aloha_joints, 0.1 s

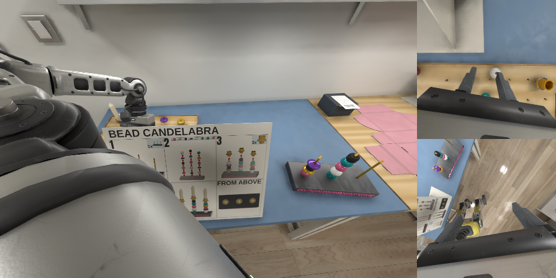R joints -9 137 38 86 -41 110 -154, 346 -312 523, 0 0 -100, 0 -100 0, 110. L joints 83 104 -110 101 -81 85 -153, 180 500 77, -35 -23 -91, -55 84 0, 44. Torso joints 464. Base. Head 44 48. Camera 97 55 515, 48 47 -74, 70 -72 0
[1.443, 1.809, -1.916, 1.756, -1.417, 1.485, -2.662, 0.40, -0.155, 2.396, 0.665, 1.502, -0.724, 1.920, -2.695, 1.00, 0.464, 0.000, 0.000, 0.000, 0.769, 0.833]

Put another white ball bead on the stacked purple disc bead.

[1.417, 1.846, -1.930, 1.724, -1.440, 1.464, -2.775, 0.40, -0.155, 2.395, 0.664, 1.503, -0.724, 1.918, -2.695, 1.00, 0.464, 0.000, 0.000, 0.000, 0.767, 0.832]
